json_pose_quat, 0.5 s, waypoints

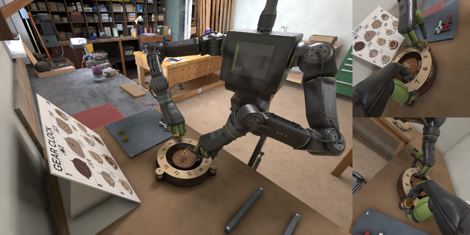R 456 -122 911, -1 -1 -100, 22 98 -1, 30, tips 15 24 124, 24 70 126, 6 70 125, -10 40 65, -21 39 59. L 466 47 895, 2 -1 -100, -63 78 -2, 26, tips 15 -27 124, 23 -67 125, 6 -68 125, -10 -43 56, -22 -42 51. Base. Camera 886 252 1362, -63 -55 -54, -67 74 2
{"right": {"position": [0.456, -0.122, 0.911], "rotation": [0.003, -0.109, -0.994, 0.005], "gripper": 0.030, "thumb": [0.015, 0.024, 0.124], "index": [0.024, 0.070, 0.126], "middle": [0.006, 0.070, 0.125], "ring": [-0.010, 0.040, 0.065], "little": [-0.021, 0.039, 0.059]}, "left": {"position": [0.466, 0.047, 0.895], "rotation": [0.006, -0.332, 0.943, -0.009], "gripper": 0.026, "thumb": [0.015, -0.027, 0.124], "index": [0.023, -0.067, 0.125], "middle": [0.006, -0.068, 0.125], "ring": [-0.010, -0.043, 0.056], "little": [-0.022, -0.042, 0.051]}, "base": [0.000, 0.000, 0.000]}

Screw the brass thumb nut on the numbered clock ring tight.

{"right": {"position": [0.456, -0.121, 0.911], "rotation": [0.001, 0.272, -0.962, -0.001], "gripper": 0.019, "thumb": [0.015, 0.030, 0.124], "index": [0.023, 0.062, 0.125], "middle": [0.006, 0.066, 0.125], "ring": [-0.010, 0.040, 0.066], "little": [-0.021, 0.040, 0.059]}, "left": {"position": [0.467, 0.047, 0.895], "gripper": 0.011, "thumb": [0.017, -0.043, 0.120], "index": [0.023, -0.059, 0.123], "middle": [0.006, -0.060, 0.123]}}
